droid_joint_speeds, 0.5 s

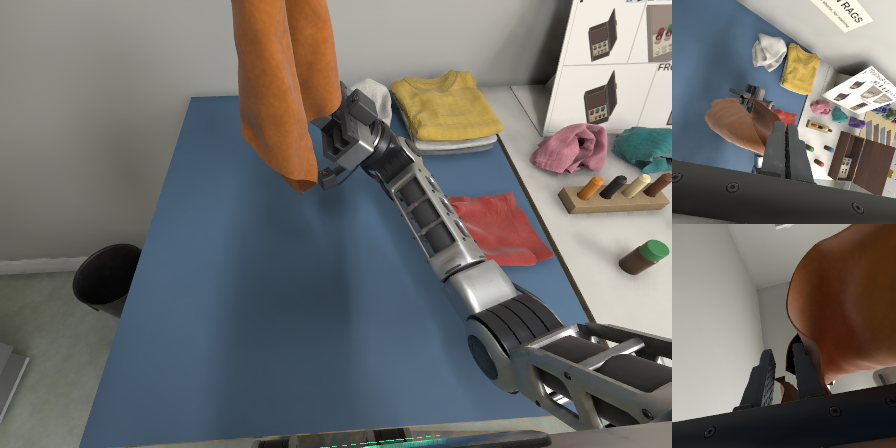R joints 26 -1 -17 71 138 -74 -97, 475 22 322, 1 74 67, -100 1 0, 21. L joints 129 22 -79 77 112 -90 -105, 448 14 594, 37 -38 -85, 8 -90 43, 2. Torso joints 443. Base. Head -5 55. Camera 112 -6 545, 57 -5 -82, -9 -100 0

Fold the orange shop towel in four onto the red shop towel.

[0.01, -0.03, -0.01, -0.01, -0.02, 0.02, -0.01, 0.82, 0.00, 0.00, 0.00, 0.00, 0.00, 0.00, 0.00, 1.00, 0.000, 0.000, 0.000, 0.000, 0.00, 0.00]
